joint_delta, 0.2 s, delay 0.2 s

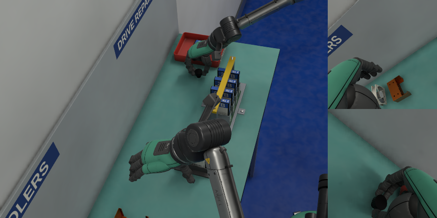R joints -50 124 36 91 80 -32 44, 608 -348 23, -1 0 -100, 100 -2 -1, 21, tips 15 29 124, 24 65 125, 6 65 125, -10 40 64, -21 39 58. L joints 93 53 -51 109 68 -100 46, 523 211 272, 0 0 -100, -100 0 0, 96, tips 15 12 123, 21 -106 124, 4 -106 125, -13 -107 122, -28 -104 102. Torso joints 220. Camera 304 638 1044, 27 -59 -76, -94 -32 -9

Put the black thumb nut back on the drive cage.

R526493504508521477479484t502517495i498490497m499491497r500500496l501500496 L500500500501500500500500
